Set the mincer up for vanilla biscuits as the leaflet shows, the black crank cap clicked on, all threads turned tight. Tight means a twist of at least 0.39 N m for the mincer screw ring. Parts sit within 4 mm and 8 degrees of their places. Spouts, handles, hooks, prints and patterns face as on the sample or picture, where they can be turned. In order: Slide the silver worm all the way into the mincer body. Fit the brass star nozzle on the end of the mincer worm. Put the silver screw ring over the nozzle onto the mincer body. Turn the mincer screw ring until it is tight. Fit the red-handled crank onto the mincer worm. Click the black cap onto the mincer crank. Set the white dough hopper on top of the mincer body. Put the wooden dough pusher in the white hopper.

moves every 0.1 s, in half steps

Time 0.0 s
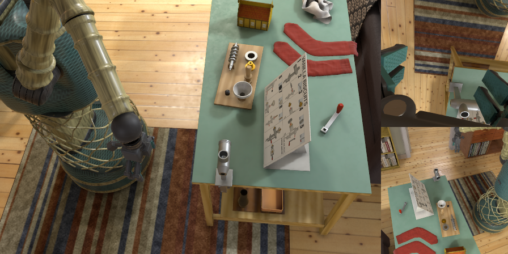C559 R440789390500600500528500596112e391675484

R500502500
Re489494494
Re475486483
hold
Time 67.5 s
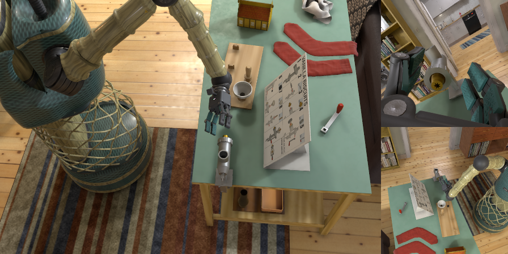C559 R503832445489501401433574508072e464721517

R500496500
R500488500e497480496
R499478502e499470497
R500470500e500464500
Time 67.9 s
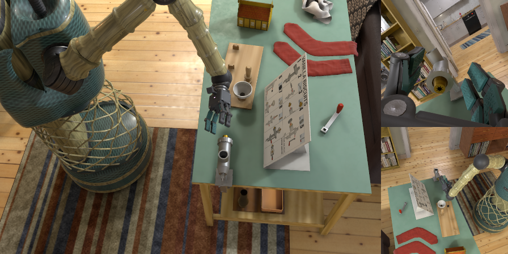C559 R503828445489501401433574508072e464718517

R500464500e498458499
R500456500e494450499
R500452500e491446500
R499454502e493448501
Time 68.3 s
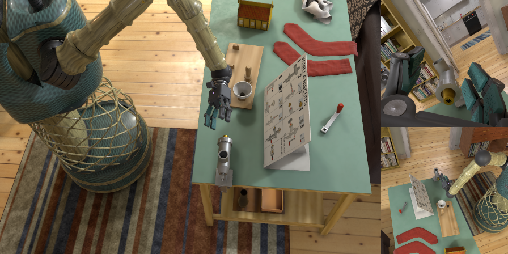C559 R503819445489501401433574509072e463709517

R499458502e496452500
R500462500e497456501
R498464499e497458501
R498462499e497456501
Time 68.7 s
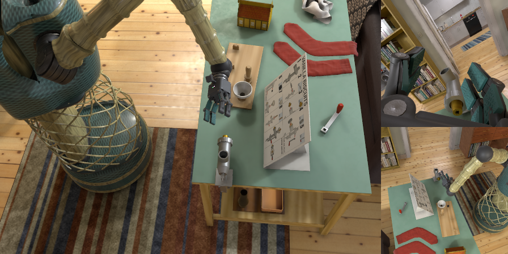C559 R503810445489501401433574508072e463700517

R500464500e498456499
R500460500e497454501
R500462500e497454501
R499460502e496454500
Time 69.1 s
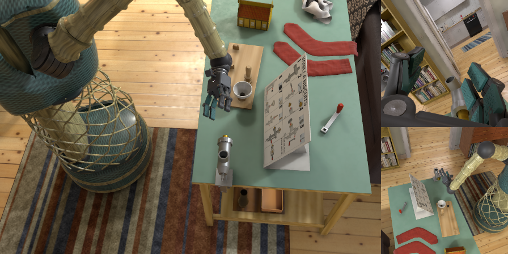C559 R503801445489501401433574508072e463691517

R499466502e498458499
R500462500e498456499
R500460500e497452501
R500458500e496452500
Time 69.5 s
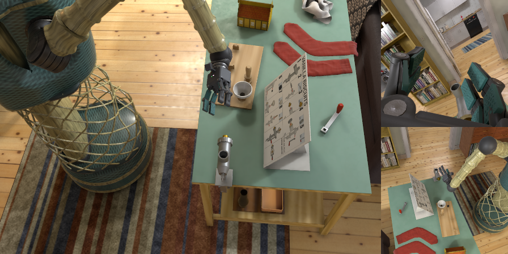C559 R503792445489501401433574508072e463682517

R500462500e496456500
R500464500e497458501
R500464500e498456499
R499462502e498456499
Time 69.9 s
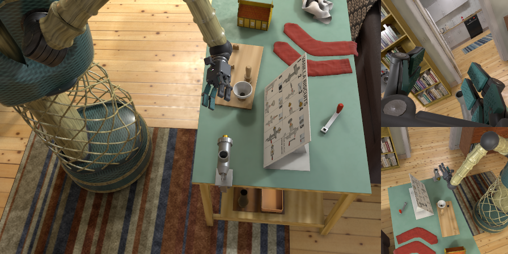C559 R503784445489501401433574508072e463674517

R497462501e497454501
R500458500e497452501
R500458500e498452499
R500460500e498452499
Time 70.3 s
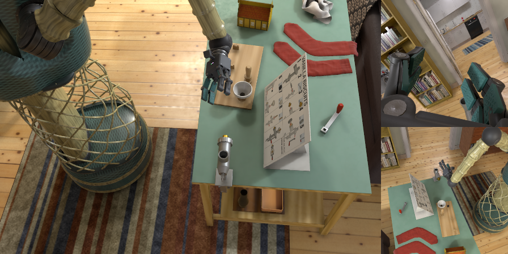C559 R503774445489501401433574508072e463665517

R500462500e498456499
R500468500e500460500
R499478502e503468499
R499488502e500478500
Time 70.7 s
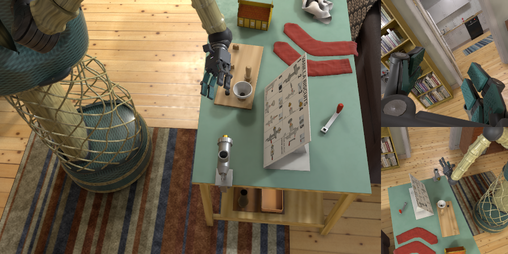C559 R503767445489501401433574508072e464657517

R500496500
hold
hold
hold
hold
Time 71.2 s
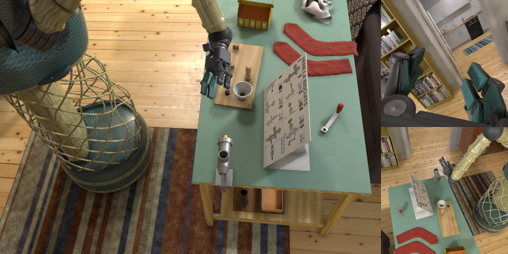C559 R503767445489501401433574508072e464657517

B501500499
B506500495
B516500488
B528500481
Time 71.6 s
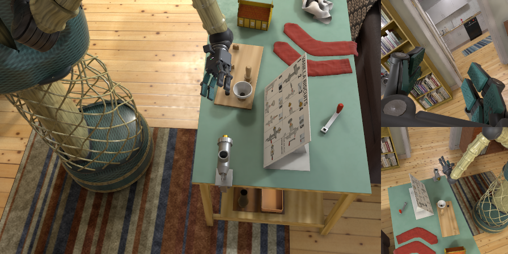C559 R503766442486501401433574510072e467656515

B538499475
R504504500 B545499469
R499502497 B552499464
B557498460
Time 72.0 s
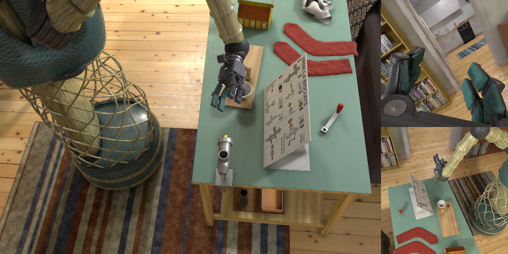C559 R513766429477501403434574516072e483656505

B559498456
B559498456
B556498457
B552498460
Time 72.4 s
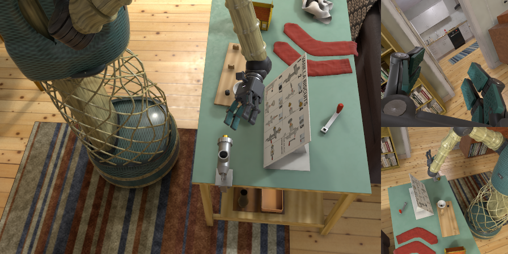C559 R521767412466501406437574524072e502656489

B545499466
B537499473
B527499479
B517500487
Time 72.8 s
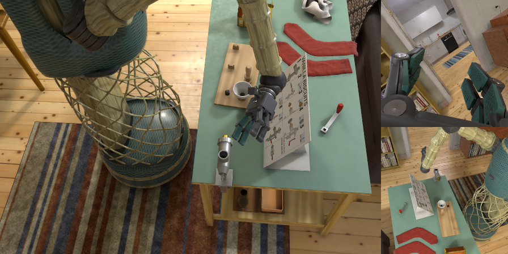C559 R527767398457501410439573530072e514656477

R496498503
hold
hold
hold
